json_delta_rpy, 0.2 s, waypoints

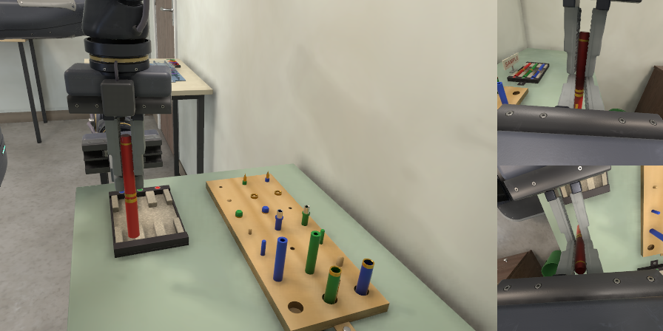R 371 -206 163, 0 0 -100, 98 -18 0, 13. L 371 -198 137, 0 -100 -1, -100 0 0, 13. Base. Camera 347 -657 374, 35 83 -43, 93 -36 6

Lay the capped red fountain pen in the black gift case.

{"right": {"position": {"x": 0.0, "y": -0.2, "z": 0.4}, "grip": 0.26}, "left": {"position": {"x": 0.1, "y": -0.4, "z": 0.3}, "grip": 0.09}, "base": {"forward": -0.2, "left": -0.2, "turn_left": 0.0}}
